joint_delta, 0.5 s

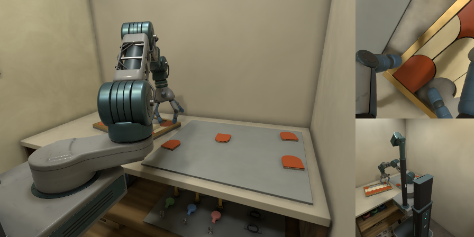R joints 44 -68 46 73 13 65 -66, 617 25 41, -3 -12 -99, 21 97 -13, 71, tips 0 -43 157, 123 0 139, 0 47 157, -123 0 139. Torso joints 587. Base. Camera -218 -453 379, 84 43 -33, 43 -90 -5

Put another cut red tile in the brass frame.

R564497441553480491428495t500499500i501500500m500496500r499500499 B500500500
